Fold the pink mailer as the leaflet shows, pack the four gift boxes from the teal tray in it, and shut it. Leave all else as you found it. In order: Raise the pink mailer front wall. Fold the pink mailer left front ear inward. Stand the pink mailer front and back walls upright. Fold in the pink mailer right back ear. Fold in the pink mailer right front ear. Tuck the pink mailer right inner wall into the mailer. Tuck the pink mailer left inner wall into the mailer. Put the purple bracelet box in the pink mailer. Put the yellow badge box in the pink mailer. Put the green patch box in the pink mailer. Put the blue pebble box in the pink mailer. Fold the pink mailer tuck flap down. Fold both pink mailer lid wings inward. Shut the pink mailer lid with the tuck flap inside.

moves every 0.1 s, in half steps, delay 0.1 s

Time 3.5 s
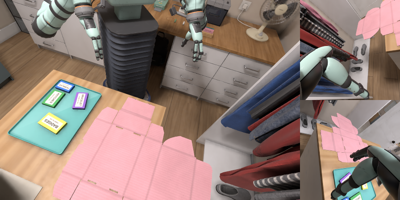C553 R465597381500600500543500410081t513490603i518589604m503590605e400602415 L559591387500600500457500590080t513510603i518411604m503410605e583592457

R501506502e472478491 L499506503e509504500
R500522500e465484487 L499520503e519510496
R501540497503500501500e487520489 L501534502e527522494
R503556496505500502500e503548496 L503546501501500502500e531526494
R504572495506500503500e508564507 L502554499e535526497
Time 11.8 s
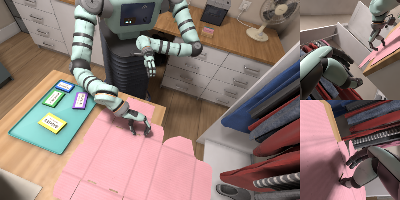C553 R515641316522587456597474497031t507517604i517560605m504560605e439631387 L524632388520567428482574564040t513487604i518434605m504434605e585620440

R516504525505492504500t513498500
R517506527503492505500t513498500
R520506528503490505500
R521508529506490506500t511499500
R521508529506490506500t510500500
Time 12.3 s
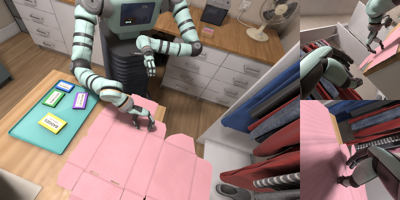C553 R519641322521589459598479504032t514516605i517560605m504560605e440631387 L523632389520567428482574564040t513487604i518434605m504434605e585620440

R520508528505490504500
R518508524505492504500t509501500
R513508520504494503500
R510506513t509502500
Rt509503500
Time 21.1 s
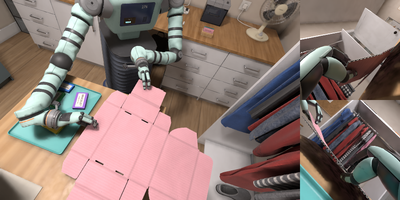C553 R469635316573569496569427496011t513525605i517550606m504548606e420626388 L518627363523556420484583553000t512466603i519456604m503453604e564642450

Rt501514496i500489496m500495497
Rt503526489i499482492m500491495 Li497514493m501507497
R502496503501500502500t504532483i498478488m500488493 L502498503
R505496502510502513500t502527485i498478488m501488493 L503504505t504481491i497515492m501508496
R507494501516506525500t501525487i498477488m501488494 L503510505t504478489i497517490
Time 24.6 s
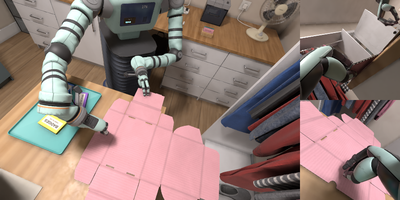C553 R477633312505598518595501469004t511531603i520547606m503547606e428604375 L519642365524553419486585551000t511466603i517456605m502452604e566646456

R478492510491492468500
R477494508491492468500t501495500i499505499m500506499
R478494505492490470500t501497501m500504500
R478494505492490470500t501494501i499506500m501506500
R478494505491492468500t500497500i499503500
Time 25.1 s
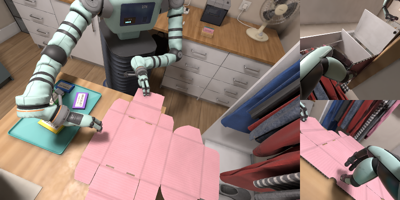C553 R472631313533594512593470479020t512523604i519556605m503555605e420611380 L519642365524553419486585551000t511466603i517456605m502452604e566646456

R480496505490492469500t501495500i499505500m501506500 L503492501505498509500
R479498503491490471500t500498500i499502500m500503500 L505484502508498514500
R479498503492490470500t500495500i500505500m500505500 L507480501508500518500
R479498500492492470500t500490500i500509500m500509500 L507478501509500520500
R479498496491492471500t500489500i500510500m500510500 L507478501509498520500
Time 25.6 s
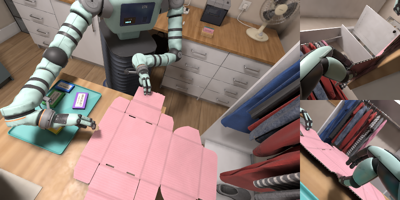C553 R466631313559581508581442490033t512517604i518563606m504563605e420615382 L519639365518558421477581554000t511467603i517457604m502452604e566647457

R479500496491492471500 L507480501506498519500
R489500501493494479500 L505484502505500513500i499519489m502513493
R498496505498496492500 L504492503504500507500
hold
hold
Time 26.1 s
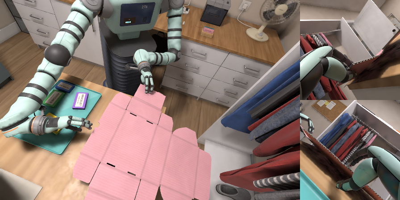C553 R463631311573568508569427497052t512507604i518571606m504572605e426607377 L520636365511563423468576557000t511467603i517457604m501453604e564647457

hold
L501498502
R508496507t500501500i500499500m500499500
R526500506499506503500e501548518
R541502504499512503500t500502500i500498500m500497500e501572527
R545500502498514501500t501506500i500498500m500499500
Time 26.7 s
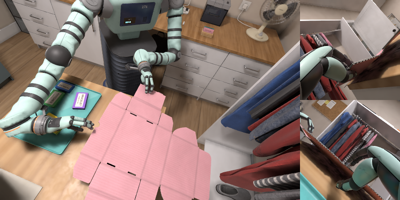C553 R465632312572570507570429496051t512508604i518571606m504571605e426611378 L520636365511562423468576557000t511467603i518457604m501453604e564647457

R548500503497512499500t500501500i500500499
R548500503498512501500t500503500i500498500m500499500
R540500503498512501500t501510499i500493499m500495499 Lm503514493
R523498503t500501500i500499500m500499500
Rt500498500i500501500m500499500 Li498520489m501512494
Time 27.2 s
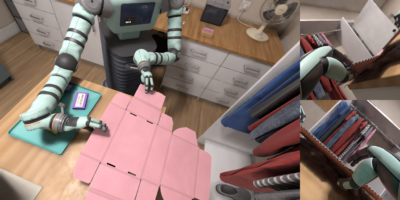C553 R478633311571571497570430489042t513513604i518567605m504568605e428624384 L520636365512562423468576557000t512467603i518457604m503453604e564647457

Lt504476488i498517491m497505498
Rt500503500i500496500m500496500 Lt504480491i499514493
Rm500495500 Lt506476488i498516491m499509495
Ri500495500m500495500 Lt506473486i499518490m500510495
Rt500504500i500496500m500495500 Lt507472484i499519489m500511494
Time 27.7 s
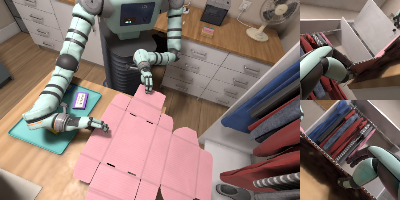C553 R478633311571570497570429488037t513515604i518564605m504564605e428625385 L520636365511563423468576557000t511467603i517457604m504453604e564648457

Ri500496500m500495500
Rt500503500i500496500m500495500 Lt506475487i499517490m499510495
Rt500503500i500496500m500495500 Lt506472485i498519489
Rt500504500i500496500m500495500 Lm500511494
Ri500496500m500495500
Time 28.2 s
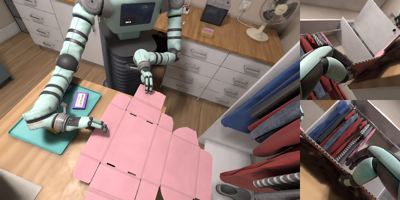C553 R478633311571570497570429489026t513519604i518558605m504557605e428625385 L520636365511563423468576557000t511467603i517457604m504453604e564647457

Rt500504500i500496500m500495500 Lt507472485
Rt500504500i500496500m500495500 Lm499510495
Rt500504500i500496500m500495500 Lt505479491i499514493m499508497
Rt499504500i500496500m500495500 Lt505480491m499508496
Rt499504500i500496500m500495500 Lt506476488i499516492m500509495
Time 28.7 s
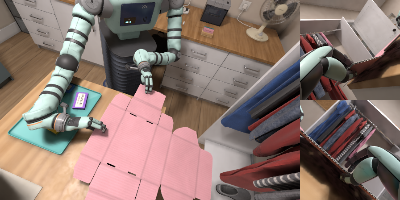C553 R478633311571570497570429489013t513525604i518552605m504549605e428625385 L520636365512563423468576557000t512467603i517457604m504453604e564647457

Rt500504500i500495500m500495500 Lt507473486i501517491m500510495
Rt500499500i500495500m500500499 Lt507471484i500519490m500511494
Rt500499500i500495500m500501499 Li499519489
Ri500495500
Rt501511497i500495498m500496499 Li499519489
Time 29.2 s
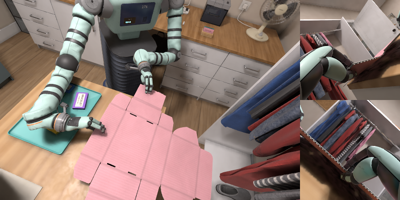C553 R478633311571570497570429489008t513526605i518546606m504547605e428625385 L520636365511563423468576557000t511467603i517457604m504453604e564647457

Rt503524491i499488494m500491497
Rt504534483i498481488m500488494
Rt503529485i498480488m501488494
R501498502501502506500i498480488m502487493 L501500502502498499500
R503498501506506519500i498481489 L499504503500498496500
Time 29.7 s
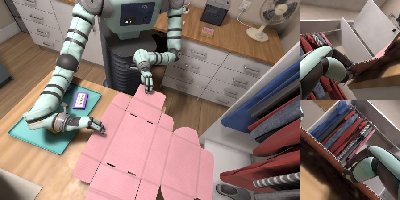C553 R478632311571570497569429489000t513532603i518543604m501545605e428625385 L520636365511563423468576557000t511467603i517457604m503453604e564647457

R505496502510506531500 L497508504498500492500
R510494501512504534500 L497510504498500492500
R512494500512502537500 L497512504498500492500
R513496499512502537500 L497512504499500489500e506494494
R515498498513502536500 L497512502499500489500
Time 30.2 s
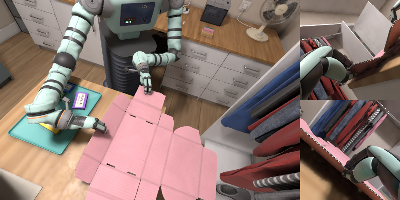C553 R480633311552586501584449481000t513532603i518543604m506545605e426621383 L519639365517559421474580554000t511467603i517457604m503453604e565647457

R517498497513502536500 L497514502500500491500t509471484i499518490m501512494
R519498496512502537500 L498514501500500491500
R519500496512500537500 L498512501501500493500
R520500498512500537500 L498510501500500496500
R521500497512502537500 L498508501501500497500t507472484i498520489
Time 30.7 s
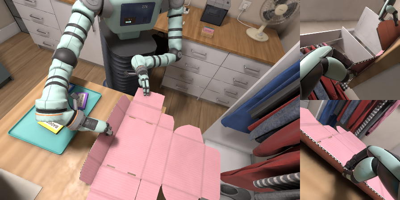C553 R483634310521597511595482475000t513532603i518543604m506545605e432610377 L519642365523555419483584552000t513466603i518456605m506453604e566647457

R520502498511502533500 L497506499
R512504500506500519500
hold
Rt504528485i498483490m499487492
hold
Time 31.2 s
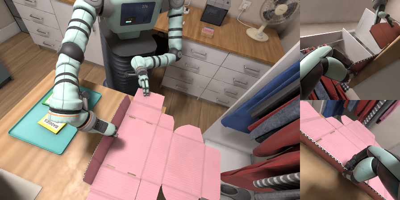C553 R486633309501599517596504474000t513532603i518542604m506544604e441601373 L519643366524553419484585551000t513466603i518456605m506453604e565647457

R501506506502500503500 L500502500504504500500
R502506515503504505500 L508502509504512500500
R504506528501508506500 L517502518505520502500
R505504541501510506500 L524502526508528502500
R507502546504510507500 L528502530508534502500e594468516
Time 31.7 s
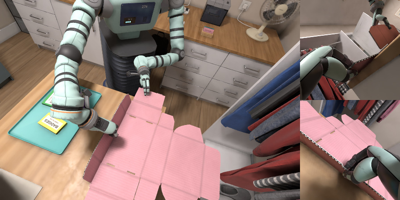C553 R486633311499598518595506471000t512532603i518542604m503545604e438604374 L520643367518553417489585552000t514466603i518455605m506453604e572646458

R509502550505512509500 L530502534508538502500t504473485i498522488e601456517
R509502550505512509500 L532504533508540502500e599446521
R508500551504512507500 L532504533507540501500e592440522
R508500551504512507500 L531504531509540500500e582436523
R508500548506512506500 L529502527510538501500e570438523
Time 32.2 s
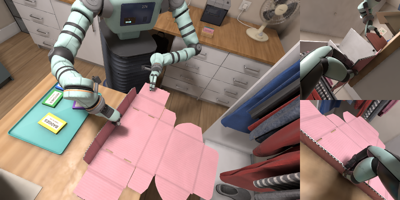C553 R488633324495598520591512460000t512532603i518542604m503544604e427611378 L528643376490556418508583555000t515466603i517455605m506453603e597634464

R508500543506512506500 L525504525510536501500e557442523
R507498537506508506500 L522504522509530500500e544454521
R507500528505506504500 L517504518507524501500e529468516
R504504516
R501506506 L502502503504506500500t502473485m499510495
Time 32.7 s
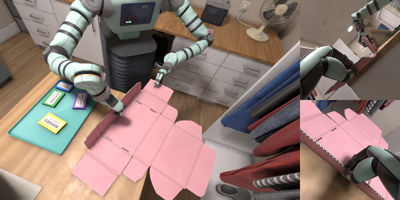C553 R489632334493597523586518452000t512532603i518542604m503544604e422612380 L533643382468559426524581554000t516466603i517455605m505454603e611622471

R500506504
hold
hold
Lt501473485m499510496e498506505
Le487536526
